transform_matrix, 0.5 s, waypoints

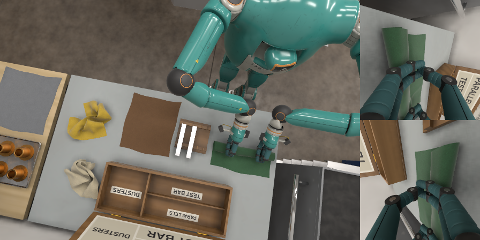R 531 -72 892, 78 0 -63, -63 1 -78, 0, tips 0 -1 143, 12 1 144, -12 1 144. L 530 66 891, 78 -1 -62, 62 -1 78, 0, tips 0 3 143, 12 2 143, -12 2 145. Base. Camera 577 -295 1804, -16 -3 -99, -20 98 0
right matrix: -0.007 -0.630 0.776 0.531 -1.000 0.012 0.000 -0.072 -0.009 -0.776 -0.630 0.892; gripper: 0.000; thumb: 0.000 -0.001 0.143; index: 0.012 0.001 0.144; middle: -0.012 0.001 0.144
left matrix: 0.015 0.622 0.783 0.530 1.000 -0.014 -0.007 0.066 0.007 0.783 -0.622 0.891; gripper: 0.000; thumb: 0.000 0.003 0.143; index: 0.012 0.002 0.143; middle: -0.012 0.002 0.145
base: 0.000 0.000 0.000

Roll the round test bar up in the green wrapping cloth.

right matrix: 0.001 -0.622 0.783 0.538 -1.000 0.001 0.003 -0.072 -0.002 -0.783 -0.622 0.886; thumb: 0.000 0.020 0.130; index: 0.012 -0.014 0.136; middle: -0.012 -0.013 0.136
left matrix: 0.006 0.614 0.789 0.536 1.000 -0.004 -0.005 0.066 0.000 0.789 -0.614 0.885; thumb: 0.000 -0.018 0.130; index: 0.012 0.013 0.136; middle: -0.012 0.017 0.135
